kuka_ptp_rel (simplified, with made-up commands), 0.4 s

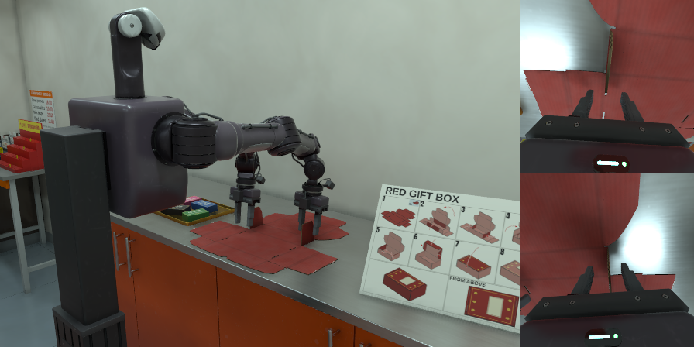R joints 87 1 -118 33 -74 27 124, 620 -111 48, -9 4 -99, 1 -100 -4, 50. L joints 93 16 -119 66 -68 22 142, 545 123 42, -16 -4 -99, 1 -100 4, 50. Torso joints 840. Base. Camera -594 -1089 620, 69 68 -24, 70 -72 -2

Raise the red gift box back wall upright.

R: PTP_REL {A1 -0.64, A2 -3.51, A3 -4.05, A4 -5.28, A5 -0.61, A6 3.72, A7 -1.40}
L: PTP_REL {A1 -0.07, A2 -0.45, A3 -0.41, A4 0.43, A5 -0.62, A6 -0.53, A7 0.40}
